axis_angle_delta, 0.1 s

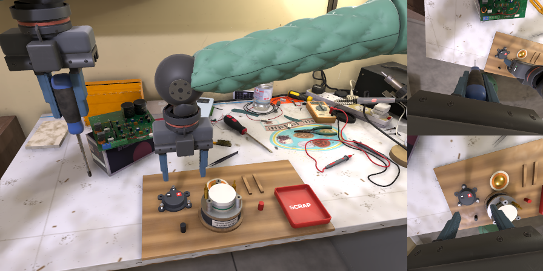R 739 -130 870, 0 0 -100, -36 -93 0, 68. L 784 46 1051, 0 1 -100, -36 -93 0, 29. Camera 342 65 1261, 71 -43 -56, -52 -86 1

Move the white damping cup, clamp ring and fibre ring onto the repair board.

right position: -3.6 -3.1 -0.1; rotation: -0.36 0.91 -0.20 0.1
left position: 0.0 -0.1 0.0; rotation: 1.00 -0.09 -0.04 0.1; gripper: 0.0
